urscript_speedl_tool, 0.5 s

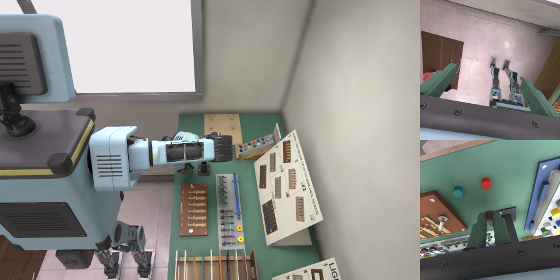R -90 1104 722, 47 89 2, -2 0 100, 13. L -802 671 900, 0 100 0, 100 0 2, 110. Base. Camera 1146, 0 77 64, 100 0 0

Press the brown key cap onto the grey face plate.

speedl(in_tool([0.000, 0.178, -0.083, 0.00, 0.00, 0.00]), a=5) # right
rq_move(254) # right
speedl(in_tool([0.000, 0.000, 0.000, 0.00, 0.00, 0.00]), a=5) # left
rq_move(0) # left
set_base([0.000, 0.000, 0.000])
